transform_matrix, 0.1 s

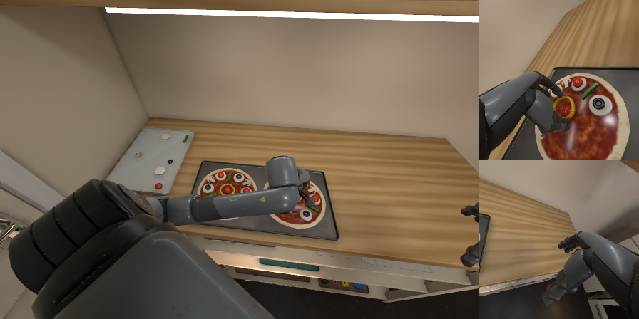R 488 -224 1094, 0 0 -100, 99 -12 0, 96, tips 17 -13 122, 29 106 123, 6 107 125, -18 107 121. L 500 110 903, 1 -1 -100, -99 11 -1, 31, tips 16 -13 124, 26 -77 125, 6 -45 66, -13 -42 58. Base. Head 38 48. Camera 112 49 1451, 53 41 -74, 62 -79 0
right matrix: 0.123 0.992 -0.003 0.488 0.992 -0.123 0.003 -0.224 0.003 -0.003 -1.000 1.094; gripper: 0.096; thumb: 0.017 -0.013 0.122; index: 0.029 0.106 0.123; middle: 0.006 0.107 0.125; ring: -0.018 0.107 0.121
left matrix: -0.113 -0.994 0.008 0.500 -0.994 0.113 -0.009 0.110 0.009 -0.009 -1.000 0.903; gripper: 0.031; thumb: 0.016 -0.013 0.124; index: 0.026 -0.077 0.125; middle: 0.006 -0.045 0.066; ring: -0.013 -0.042 0.058
base: 0.000 0.000 0.000
head: 0.663 0.836

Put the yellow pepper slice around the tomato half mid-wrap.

right matrix: 0.123 0.992 -0.003 0.488 0.992 -0.123 0.003 -0.224 0.002 -0.004 -1.000 1.094
left matrix: -0.113 -0.994 0.008 0.500 -0.994 0.113 -0.010 0.110 0.009 -0.009 -1.000 0.899; gripper: 0.016; thumb: 0.017 -0.019 0.123; index: 0.025 -0.071 0.124
head: 0.662 0.837
